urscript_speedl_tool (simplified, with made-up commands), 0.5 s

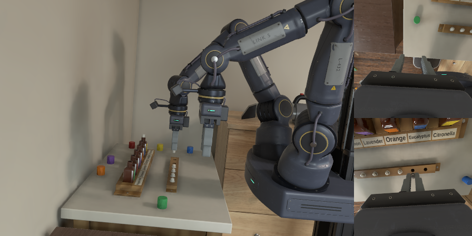R 16 304 1149, 0 100 0, 3 0 100, 11. L 91 210 796, 0 100 0, 3 0 100, 46. Base. Camera 383, 1 17 99, 100 -8 0

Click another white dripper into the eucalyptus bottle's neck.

right: speedl(in_tool([0.186, 0.037, -0.073, 0.00, 0.00, 0.00]), a=5)
right: rq_move(255)
left: speedl(in_tool([0.000, 0.000, 0.000, 0.00, 0.00, 0.00]), a=5)
left: rq_move(148)
set_base([0.000, 0.000, 0.000])
